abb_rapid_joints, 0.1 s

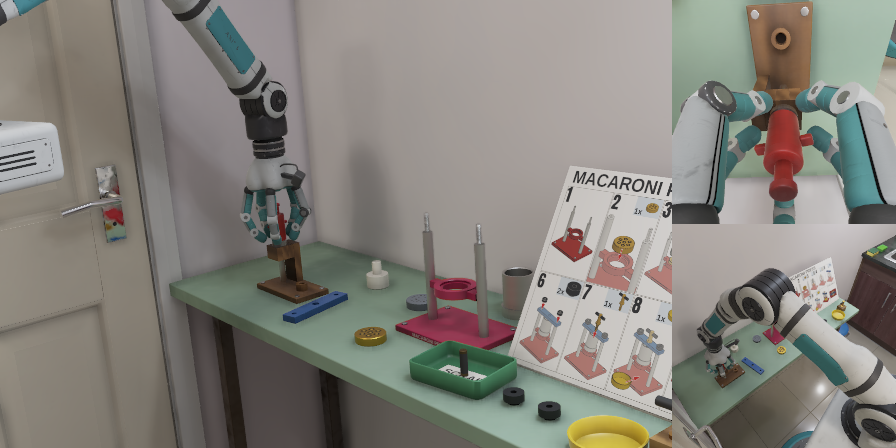R joints -2 59 83 0 37 -109, 663 20 112, 0 0 -100, -36 93 0, 44, tips 0 -30 147, 29 -10 147, 18 24 146, -17 25 147, -29 -9 147. Torso joints 869. Camera -460 -1169 542, 71 66 -25, 66 -75 -9
MoveAbsJ [-1.8,59.4,83.1,0.1,37.3,-109.2], vmax, fine, tool0;
g_MoveTo 44.0;
Set_thumb [0.0,-29.7,146.6];
Set_index [29.0,-9.7,146.6];
Set_middle [17.8,24.3,146.2];
Set_ring [-17.4,24.5,146.8];
Set_little [-28.9,-9.4,146.9];
Set_torso [868.9];

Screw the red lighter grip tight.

MoveAbsJ [-1.9,59.4,83.0,0.0,37.4,-136.1], vmax, fine, tool0;
g_MoveTo 35.1;
Set_thumb [0.0,-24.6,146.6];
Set_index [24.0,-7.7,146.6];
Set_middle [15.8,21.3,147.2];
Set_ring [-14.4,19.6,146.8];
Set_little [-22.9,-7.4,146.9];
